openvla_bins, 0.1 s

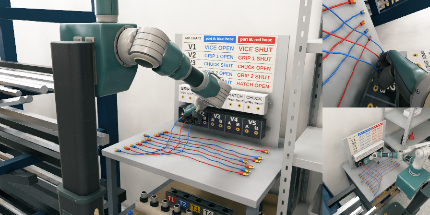R 175 83 1605, 29 73 62, -83 -14 55, 8, tips 17 31 107, 18 64 108, 7 43 74, -10 40 66, -22 39 58. Base. Camera 562, 0 -97 -26

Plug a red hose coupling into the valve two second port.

128 125 119 128 130 129 17 128 128 128 128 128 128 128 128 128 128 128 128 128 128 128 128 128 128
